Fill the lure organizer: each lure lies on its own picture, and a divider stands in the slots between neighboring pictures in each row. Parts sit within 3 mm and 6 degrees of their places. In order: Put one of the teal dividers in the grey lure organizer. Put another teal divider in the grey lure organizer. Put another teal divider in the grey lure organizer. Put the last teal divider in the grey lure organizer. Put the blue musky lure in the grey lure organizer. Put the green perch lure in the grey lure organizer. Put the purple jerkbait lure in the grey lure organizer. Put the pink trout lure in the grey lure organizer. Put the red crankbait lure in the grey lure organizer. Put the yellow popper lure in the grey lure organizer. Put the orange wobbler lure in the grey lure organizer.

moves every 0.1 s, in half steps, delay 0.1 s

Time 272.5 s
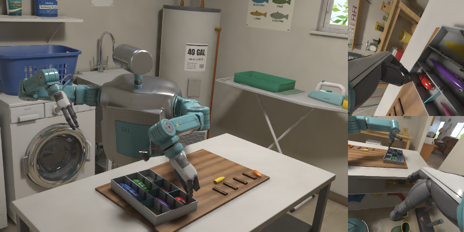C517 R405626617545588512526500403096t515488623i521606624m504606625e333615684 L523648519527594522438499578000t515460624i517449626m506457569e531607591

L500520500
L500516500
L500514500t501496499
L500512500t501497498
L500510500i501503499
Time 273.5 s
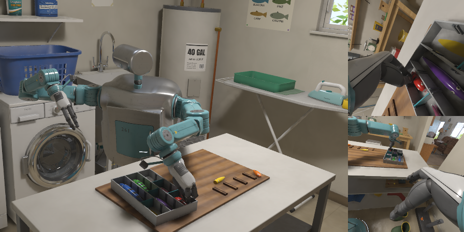C517 R405626617545588512526500403096t515488623i521606624m504606625e333615684 L522654518527594522438500578000t515461624i518450625m506457569e530610591

L500490500
L501476502i500499500m500500501
L502462501
L500458500500510500500m500500502
L496468499499528502500t500497499
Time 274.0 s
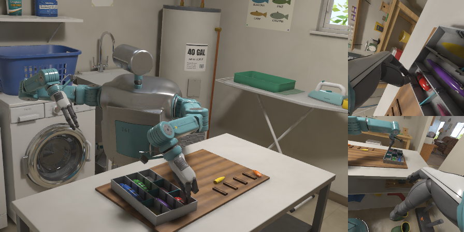C517 R405626617545588512526500403096t515488623i521606624m504606625e333615684 L522647518527594521440500580000t515462624i518451625m506457570e530607591

L494482498499544502500e559482512
L490492497499556504500e569488515
L488496497499562504500e570496517
L491498495499564504500e568504518
L493498496499564504500t500496498e561506519
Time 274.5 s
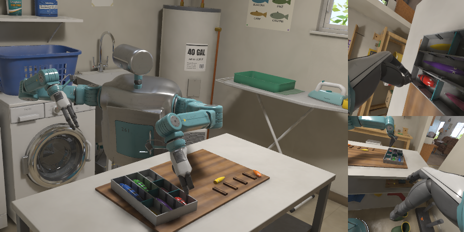C517 R405626617545588512526500403096t515488623i521606624m504606625e333615684 L520644516532595503492499600000t515462624i518451625m506457571e547604595

L493500496499564504500e555508519
L490498497501564504500
L492498498501564504500i500499500m500500499
L493500496501562502500m500500498
L493500494501562502500
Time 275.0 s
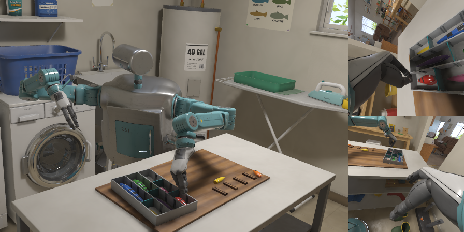C517 R405626617545588512526500403096t515488623i521606624m504606625e333615685 L517644515527596488543499590000t515462624i518451625m506457570e559607599

L493498496501558502500
L497498497501552502500i500499500
L497500497501542502500
L497500497502530501500
L499500498500518500500m500499499
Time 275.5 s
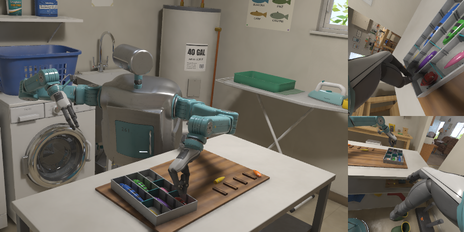C517 R405626617545588512526500403096t515488623i521606624m504606625e333615685 L516644514518596480576500565000t515462624i518451625m506457569e559611599

L500500500500508500500
Li500498500
hold
Li500498500
Li500498500 B501499500
Li500498500 B508496500
Li500498500 B521489500
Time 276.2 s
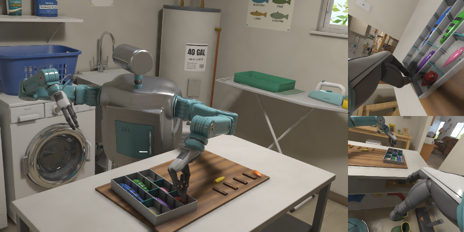C517 R404626617545588512526500403096t515488623i521606624m504606625e332615683 L515643514517596479579500562000t515462624i518451625m506456568e558611598

Li500498500 B534481500
Li500498500 B542476500
Lt500497499i500498500 B544475500
Li500498500 B541477501
Li500498500 B532482501
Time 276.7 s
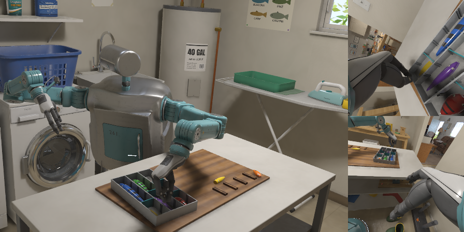C517 R388626600545588512526500403096t515488623i521606624m504606625e315615666 L499644497517596479579500562000t515462624i518451625m506456568e541611580

B518490500
hold
hold
hold
hold
